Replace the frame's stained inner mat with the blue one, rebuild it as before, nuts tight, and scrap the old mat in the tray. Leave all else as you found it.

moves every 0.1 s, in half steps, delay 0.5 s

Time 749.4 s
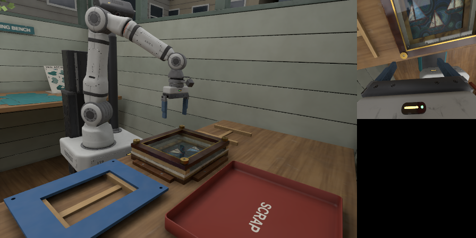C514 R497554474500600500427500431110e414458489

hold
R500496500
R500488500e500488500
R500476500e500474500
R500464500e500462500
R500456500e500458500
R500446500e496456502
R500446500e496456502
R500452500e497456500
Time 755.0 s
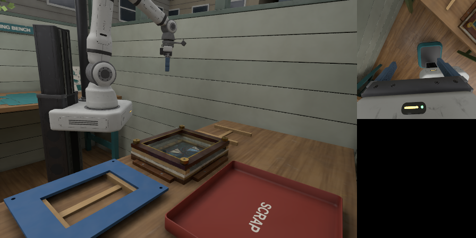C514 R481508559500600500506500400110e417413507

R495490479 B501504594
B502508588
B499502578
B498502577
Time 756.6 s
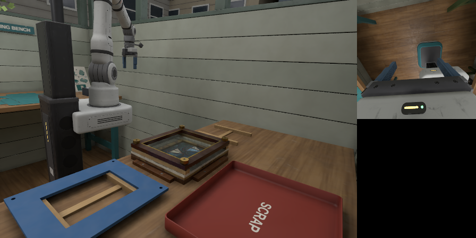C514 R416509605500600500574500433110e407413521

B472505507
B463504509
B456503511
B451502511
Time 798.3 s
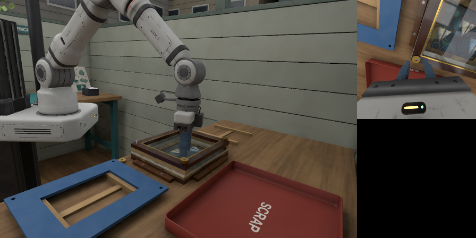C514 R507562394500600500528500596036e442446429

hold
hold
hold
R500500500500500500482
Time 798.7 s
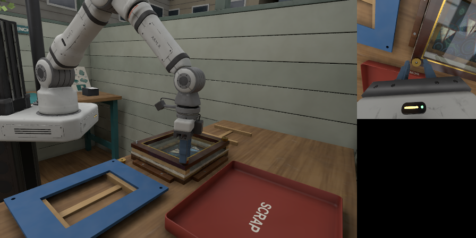C514 R507568394500600500528500596036e444449428

hold
hold
hold
hold
hold
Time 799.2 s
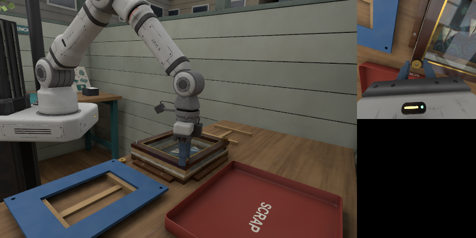C514 R507569394500600500528500596036e445450427

R500500500500494500494
R500498500500454500500
R500498500500410500500
R500498500500388500500
R500498500500386500500
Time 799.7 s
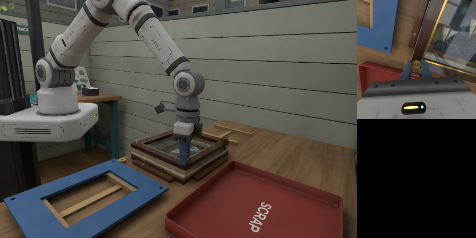C514 R507569394500600500528500596023e445450427

R500498500500386500500
R500498500500384500500
R500498500500384500500
R500498500500384500500
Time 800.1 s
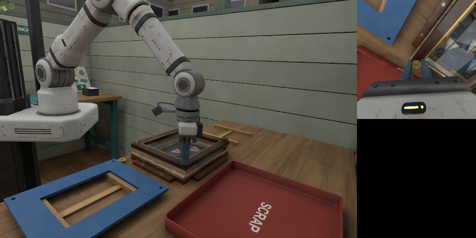C514 R507569394500600500486500599023e445450427

R500498500500384500500
R500498500500384500500
R500498500500384500500
R500498500500386500500
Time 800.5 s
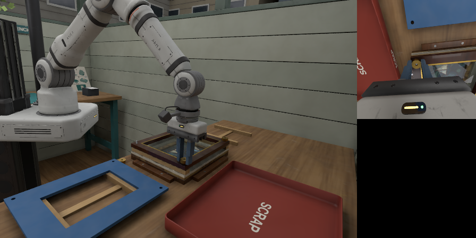C514 R507569394500600501412499547023e445450427

R500498500500386500500
R500498500500384500500
R500498500500384500500
R500498500500384500500
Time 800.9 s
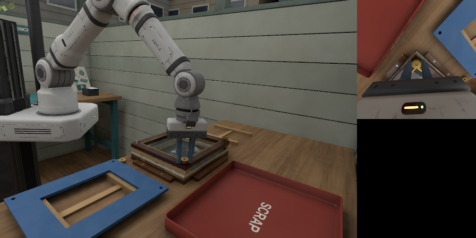C514 R506569394499600500403500476023e445450427

R500498500500384500500
R500498500500384500500
R500498500500386500500
R500498500500386500500
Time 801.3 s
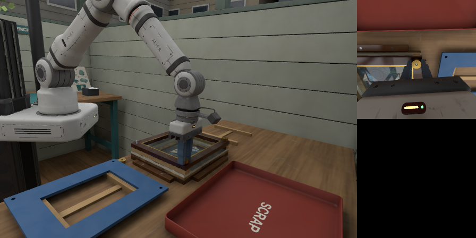C514 R506569394499600500453500412023e445450427

R500498500500384500500
R500498500500384500500
R500498500500384500500
R500498500500384500500
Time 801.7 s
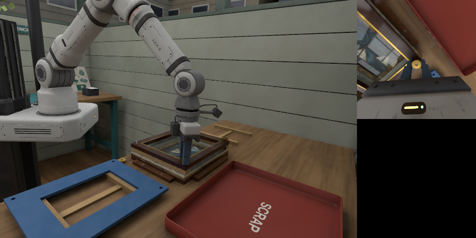C514 R506569394499600500543500410023e445450427

R500498500500384500500
R500498500500386500500
R500498500500386500500
R500498500500392500500
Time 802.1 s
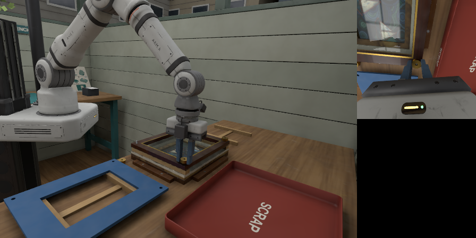C514 R506569394500600500592500462023e445450427

R500498500500430500500
hold
R500500500500496500500
hold
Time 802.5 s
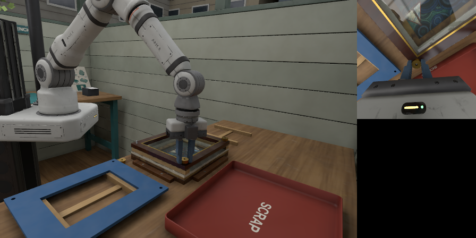C514 R507569394500600500585500552023e445450427

R500500500500508500510
R500500500500550500508
R500500500500594500500
R500500500500618500500
